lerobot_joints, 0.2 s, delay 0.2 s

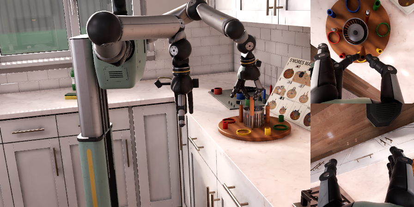R joints 157 74 -146 140 -84 17 59, 338 -359 192, 0 0 -100, 0 100 0, 126, tips 0 -75 145, 23 74 147, 0 74 147, -23 74 147. L joints 114 -15 -126 62 -73 31 -55, 602 -36 174, 11 19 -98, 78 -62 -4, 12, tips 0 17 145, 23 -87 141, 0 -13 145, -23 -84 143. Torso joints 824. Base. Camera 448 -1605 573, -16 95 -26, 99 15 -7
{"right_j1.pos": 156.7, "right_j2.pos": 73.7, "right_j3.pos": -146.1, "right_j4.pos": 140.4, "right_j5.pos": -84.4, "right_j6.pos": 16.7, "right_j7.pos": 59.1, "right_grip.pos": 100, "right_thumb_x.pos": 0.0, "right_thumb_y.pos": -75.3, "right_thumb_z.pos": 145.1, "right_index_x.pos": 23.0, "right_index_y.pos": 73.7, "right_index_z.pos": 146.7, "right_middle_x.pos": 0.0, "right_middle_y.pos": 73.7, "right_middle_z.pos": 146.7, "right_ring_x.pos": -23.0, "right_ring_y.pos": 73.7, "right_ring_z.pos": 146.7, "left_j1.pos": 114.3, "left_j2.pos": -15.0, "left_j3.pos": -125.8, "left_j4.pos": 62.4, "left_j5.pos": -73.1, "left_j6.pos": 31.1, "left_j7.pos": -55.4, "left_grip.pos": 10, "left_thumb_x.pos": 0.0, "left_thumb_y.pos": 17.1, "left_thumb_z.pos": 144.5, "left_index_x.pos": 23.0, "left_index_y.pos": -87.0, "left_index_z.pos": 141.3, "left_middle_x.pos": 0.0, "left_middle_y.pos": -12.8, "left_middle_z.pos": 145.4, "left_ring_x.pos": -23.0, "left_ring_y.pos": -83.8, "left_ring_z.pos": 143.2, "t1.pos": 823.8, "forward.pos": 0.0, "left.pos": 0.0, "turn_left.pos": 0.0}

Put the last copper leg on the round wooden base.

{"right_j1.pos": 156.7, "right_j2.pos": 73.8, "right_j3.pos": -146.1, "right_j4.pos": 140.4, "right_j5.pos": -84.4, "right_j6.pos": 16.7, "right_j7.pos": 59.1, "right_grip.pos": 100, "right_thumb_x.pos": 0.0, "right_thumb_y.pos": -75.3, "right_thumb_z.pos": 145.1, "right_index_x.pos": 23.0, "right_index_y.pos": 73.6, "right_index_z.pos": 146.8, "right_middle_x.pos": 0.0, "right_middle_y.pos": 73.6, "right_middle_z.pos": 146.8, "right_ring_x.pos": -23.0, "right_ring_y.pos": 73.6, "right_ring_z.pos": 146.8, "left_j1.pos": 109.7, "left_j2.pos": -15.1, "left_j3.pos": -127.0, "left_j4.pos": 62.4, "left_j5.pos": -70.5, "left_j6.pos": 27.2, "left_j7.pos": -53.5, "left_grip.pos": 0, "left_thumb_x.pos": 0.0, "left_thumb_y.pos": 10.1, "left_thumb_z.pos": 142.5, "left_index_x.pos": 23.0, "left_index_y.pos": -88.5, "left_index_z.pos": 140.7, "left_middle_x.pos": 0.0, "left_middle_y.pos": -2.3, "left_middle_z.pos": 141.4, "left_ring_x.pos": -23.0, "left_ring_y.pos": -88.6, "left_ring_z.pos": 139.6, "t1.pos": 823.8, "forward.pos": 0.0, "left.pos": 0.0, "turn_left.pos": 0.0}
